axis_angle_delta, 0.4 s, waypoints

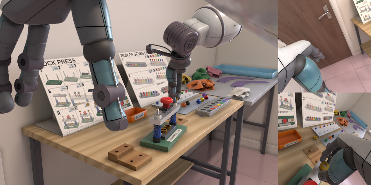R 713 -259 141, 0 -1 -100, 27 -96 1, 25, tips 22 36 153, 35 81 154, 9 82 155. L 597 429 306, 0 0 -100, -100 0 0, 119, tips 22 14 152, 30 -130 154, 6 -130 154. Base. Camera 396 625 387, 45 -86 -24, -88 -47 2

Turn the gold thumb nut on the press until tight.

right position: -0.1 0.0 -0.1; rotation: 0.01 0.00 1.00 51.5; gripper: 3.0; thumb: 0.0 -0.3 0.0; index: 0.0 0.1 0.0; middle: 0.0 0.2 0.0
left position: 0.1 -0.1 0.0; rotation: 0.92 0.35 0.19 0.1
base: 0.0 0.0 0.0
